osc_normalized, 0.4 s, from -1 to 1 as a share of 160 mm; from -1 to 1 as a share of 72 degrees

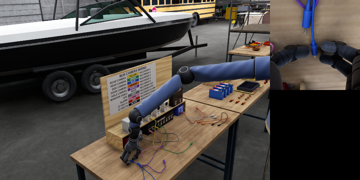R 965 -109 4, 16 -2 -99, 55 83 7, 21, tips 0 -23 158, 15 21 160, -15 21 160. Base. Camera 553 1134 1012, 26 -90 -35, -97 -26 -5

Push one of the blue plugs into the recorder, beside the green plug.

[-0.030, 0.022, 0.002, 0.000, 0.000, 0.000, 0.72, 0.000, 0.000, 0.000, 0.000, 0.000, 0.000, 0.000, 0.000, 0.000, 0.000, 0.000, 0.000]
